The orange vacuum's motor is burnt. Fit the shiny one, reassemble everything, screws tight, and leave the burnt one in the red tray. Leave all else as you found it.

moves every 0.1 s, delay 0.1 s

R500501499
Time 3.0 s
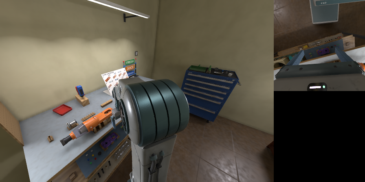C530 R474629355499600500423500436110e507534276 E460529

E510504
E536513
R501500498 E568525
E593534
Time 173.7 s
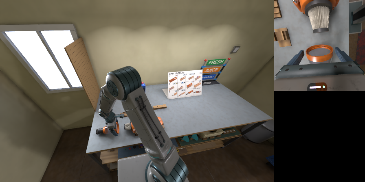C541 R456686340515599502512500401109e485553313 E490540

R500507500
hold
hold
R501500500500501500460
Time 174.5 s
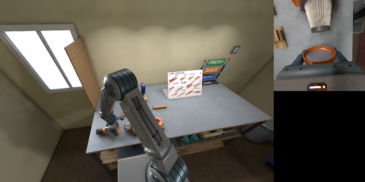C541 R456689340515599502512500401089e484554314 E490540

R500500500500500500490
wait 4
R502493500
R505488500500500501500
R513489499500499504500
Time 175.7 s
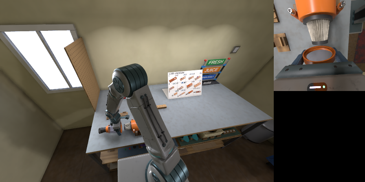C541 R464685339507600501515500401089e493548313 E490540

hold
R500499500
hold
hold
R500500500
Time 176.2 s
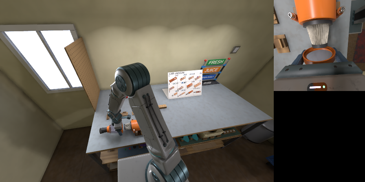C541 R464685339507600501515500401089e494548313 E490540

hold
hold
R510500502
R520500503
R530501504500500499500
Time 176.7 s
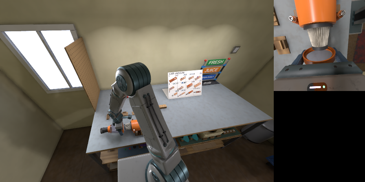C541 R468685340507600501515500401089e496548314 E490540

R534501504500501498500
R529502504501501497500
R522502503501500497500
R511501502500500498500
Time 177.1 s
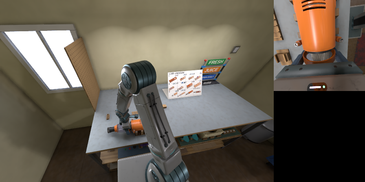C541 R481686342511599502515500401089e499547314 E490540

hold
hold
hold
hold
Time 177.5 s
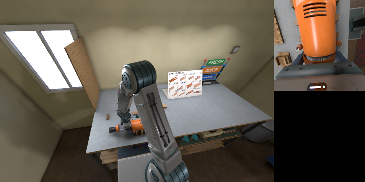C541 R481686342511599502515500401089e499547315 E490540

hold
R501500499
R503500499
R504499499
R504499499
R503498500
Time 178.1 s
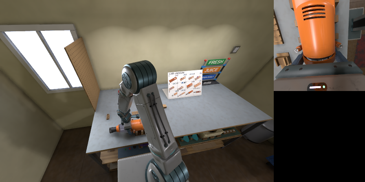C541 R483686342511599502515500401089e500546314 E490540

R501496501
R501496500500500501500
R501497500500499503500
R501498500499499505500
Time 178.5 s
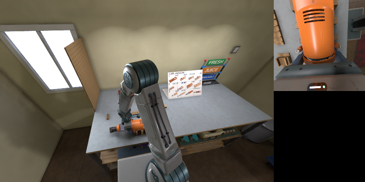C541 R483685342510599502515500401089e502545314 E490540

R502499500499500506500
R502500500499500506500
R503500500499500505500
R504500500
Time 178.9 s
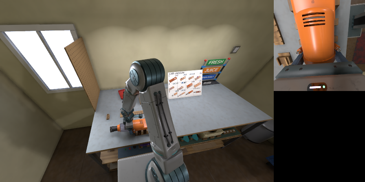C541 R484685342502600501515500401089e508545316 E490540

R506501500
R508502500
R510502501
R511502501
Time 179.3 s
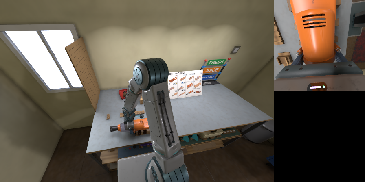C541 R485684342500600500515500401089e510545317 E490540

R513502501
R515502501
R502501500500500500500 B500500500
hold
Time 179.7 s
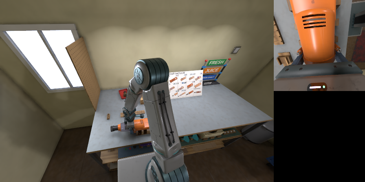C541 R485684342500600500515500401089e510545317 E490540

hold
hold
hold
R502501500
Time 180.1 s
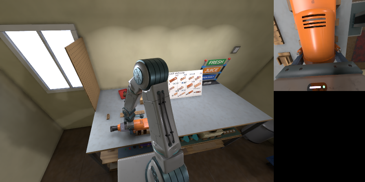C541 R484684342500600500515500401089e509545316 E490540

R501502500
R500502499
hold
R499502499
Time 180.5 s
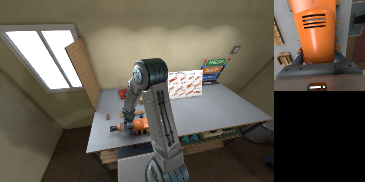C541 R484685342500600501515501401089e508545316 E490540

R498502499
hold
hold
R499502500
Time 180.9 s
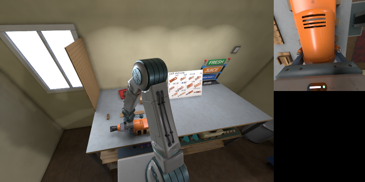C541 R484685342501600501515501401089e508545316 E490540

hold
hold
R500502500500500501510
R501502500500500501521
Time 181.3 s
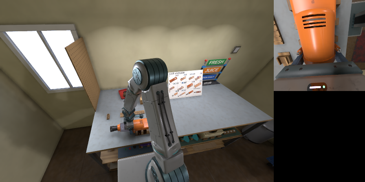C541 R484685342500600501515501401099e509545317 E490540

hold
hold
hold
R500490500
R500479500
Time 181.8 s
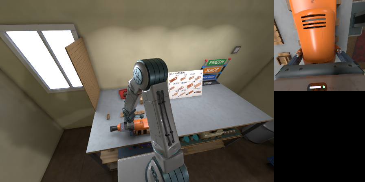C541 R484684342500600500515500401110e510544315 E490540

R501464499
R502455501499501500482
R507453509499501502500
R514460518499500504469
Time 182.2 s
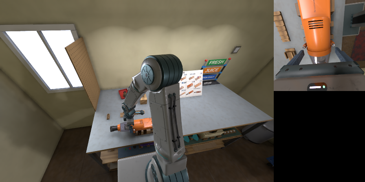C541 R485668343499600500514500401092e519536303 E490540

R524475531498500507500
R532490541498501510491
R536497546498501512500
R537497547498501512500
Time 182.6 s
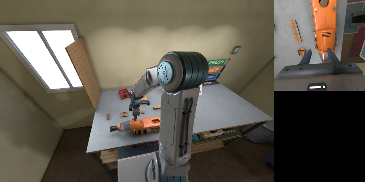C541 R496659357487599498514500401055e531536305 E490540

R537497547499500511500
R537497548499500511500
R537497548498501512500
R536496549498501512500
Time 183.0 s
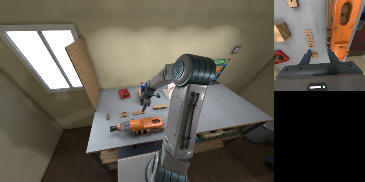C541 R512657378471595496513500401055e547545317 E490540

R535496550499501511500
R533496550499501511500
R532497551499501512500
R531497553499501512500
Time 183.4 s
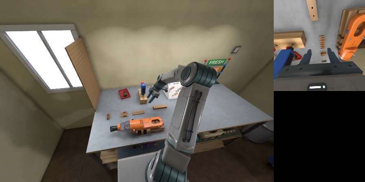C541 R527655399454589494512500401055e561559329 E490540

R528496553499501511500
R523497552499501511500
R513502545500501509500
R503508535500501507500
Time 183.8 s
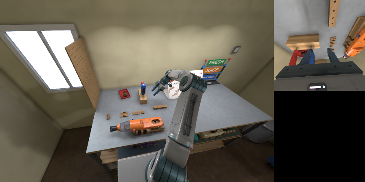C541 R539654421440580493511500401055e567582343 E490540

R493511519500501504500
R489513507
R492508501
hold
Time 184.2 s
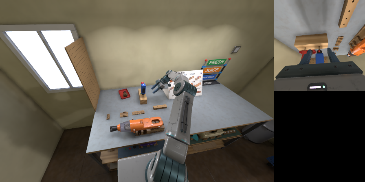C541 R536659428436577493511500401055e565590348 E490540

hold
hold
hold
R491504500500499500491
R482510500500498500475
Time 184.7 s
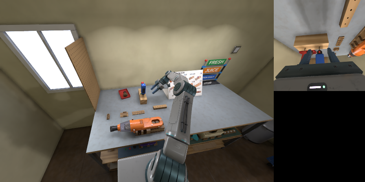C541 R535660429436577493511500401045e565590348 E490540

R471515499500498500500
R465517499500498500494
R470512498
R479507498
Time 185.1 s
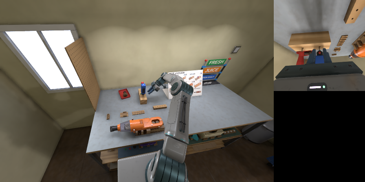C541 R523666428436577491514500401024e560591350 E490540

R490502499
hold
hold
R500500499500500500476
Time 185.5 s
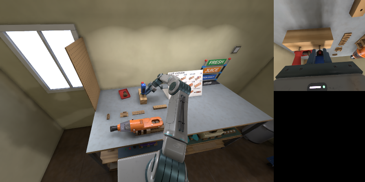C541 R519667428436577491513500401024e559590350 E490540

hold
hold
hold
hold
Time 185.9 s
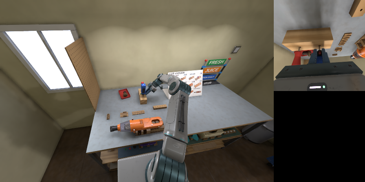C541 R519667428436577491514500401007e560590350 E490540

hold
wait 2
R500501500
R501502501
R502502501
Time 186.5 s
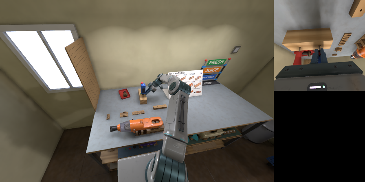C541 R519667428436576491514500401007e560591351 E490540

R503503501
R504503501
R506502501
R506502501
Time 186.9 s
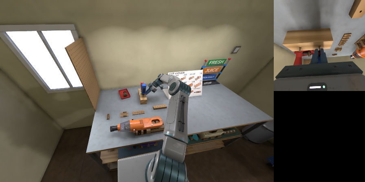C541 R520667428436576491514500401007e560591351 E490540

R507502501
hold
R503502501
hold
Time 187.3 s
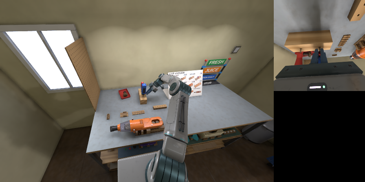C541 R522667428436577491514500401007e560592351 E490540

hold
R499501500500500500515
R499500500
hold
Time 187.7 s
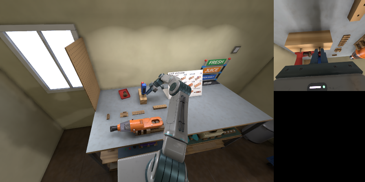C541 R522667428436577491514500401022e560592350 E490540

hold
hold
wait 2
R506493500501500498530
R510485501501500494540
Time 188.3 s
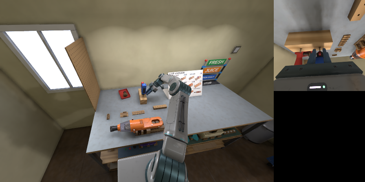C541 R523666428437577491514500401036e561591350 E490540

R506475501502500486526
R498470500503500478508
R491470499504500473500
R488475498504500471500
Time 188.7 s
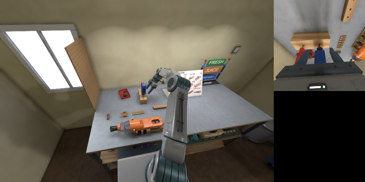C541 R522654428466594496514500401070e550576347 E490540

R482487498504500472500
R478498498504500474500
R483507498502500481500
R490510499501500489500
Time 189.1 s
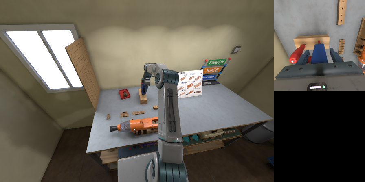C541 R515653427496600499514500401070e532568344 E490540

R497508499
R499503499500500499460
R500500500500500500460
R500500500500500500460
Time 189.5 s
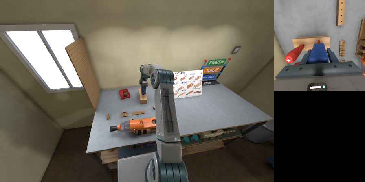C541 R514655427500600500513500401042e529569344 E490540

R500500500500500500490
R500500500501500500490
R500500500500500500490
hold
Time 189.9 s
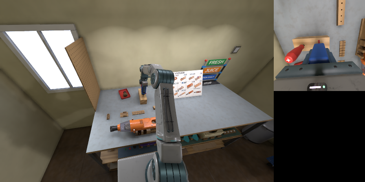C541 R514655427500600500513500401042e529569344 E490540

hold
hold
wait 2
R500491500
R500480500
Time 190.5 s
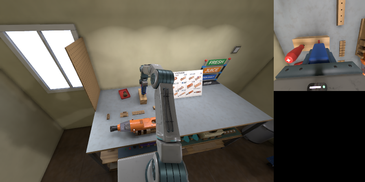C541 R514654427500600499513499401042e529568344 E490540

R500463500
R500452499
R501450493
R501456485
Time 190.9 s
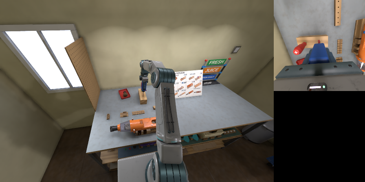C541 R514639426500600500514500401042e529563340 E490540

R503469469
R504481454
R505487444500500499500
R505487441500499499500
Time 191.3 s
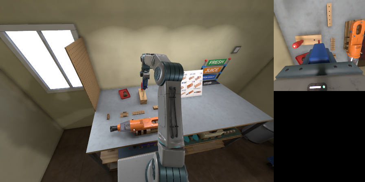C541 R516627408501600500514500401042e531547323 E490540

R505488440
R504488440
R504488440
R504488440499500499500
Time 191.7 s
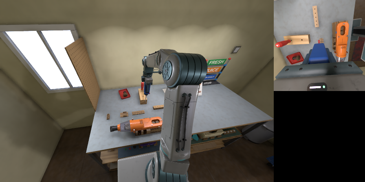C541 R517622386501600501514501401042e531534300 E490540

R505489442
R504493447
R504506458
R503519471
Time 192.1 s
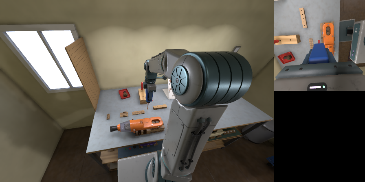C541 R519619362502600501514500401042e528529279 E490540

R503522486
R501517495
R500509499
hold
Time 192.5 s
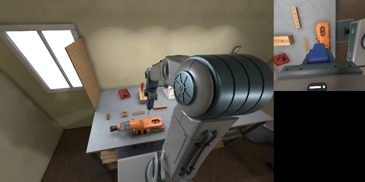C541 R520628356502600500514499401042e528529278 E490540

hold
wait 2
R505503501
R510508502
R511509503501500500500
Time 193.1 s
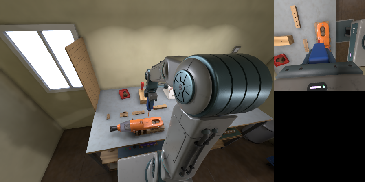C541 R522629357502600500514500401042e529529280 E490540

R509507502
hold
R501500500
R500499500
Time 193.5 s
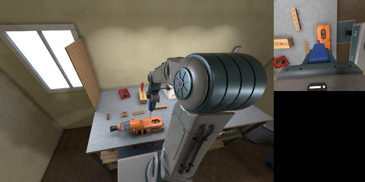C541 R525632358502600501514501401042e529529281 E490540

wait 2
R500502500
R500505500
R500506500
R500506500
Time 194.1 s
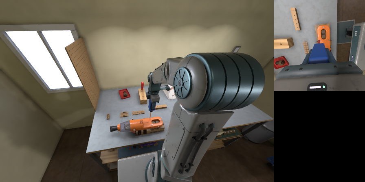C541 R525634358502600501514500401042e529529282 E490540

R500506500
R501507501
hold
hold
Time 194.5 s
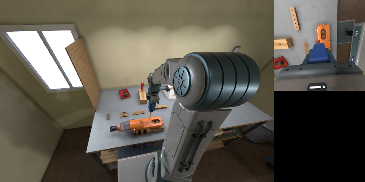C540 R525635358502600500515500401042e530529283 E490540

R500507500501501499500
R500506500
hold
R501506501
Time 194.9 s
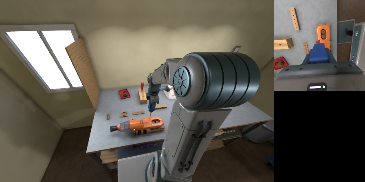C540 R524635358503600500514500401042e530529283 E490540

hold
R501506501
hold
R501506501501501500500
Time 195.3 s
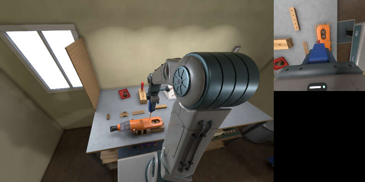C540 R524635358502600500514500401042e530529283 E490540

hold
hold
R500506500
hold
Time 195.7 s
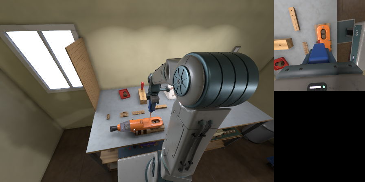C540 R525635358502600500513500401042e530530283 E490540

R500506501
R501506501500501499500
R501506501
R501506500
